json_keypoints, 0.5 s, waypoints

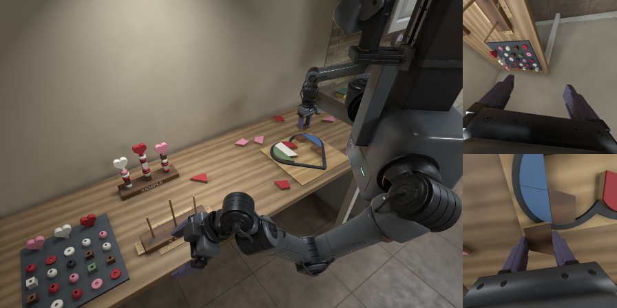R 145 -631 70, 0 -1 -100, 77 64 0, 46. L 578 332 298, 70 11 -71, -27 95 -12, 94. Base. Camera 401 662 903, 9 -76 -64, -99 -11 -1
{"right": {"points": [144.9, -629.9, 190.4, 119.8, -652.1, 70.6, 170.6, -609.6, 70.3]}, "left": {"points": [494.8, 319.3, 383.6, 562.7, 386.8, 291.6, 593.8, 278.0, 305.2]}, "base": [0.0, 0.0, 0.000]}

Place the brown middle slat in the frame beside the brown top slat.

{"right": {"points": [127.5, -522.0, 185.1, 106.3, -539.2, 64.9, 149.8, -503.5, 65.3]}, "left": {"points": [495.1, 319.5, 383.6, 562.9, 386.8, 291.2, 593.8, 277.9, 305.0]}, "base": [0.3, 0.4, 0.000]}
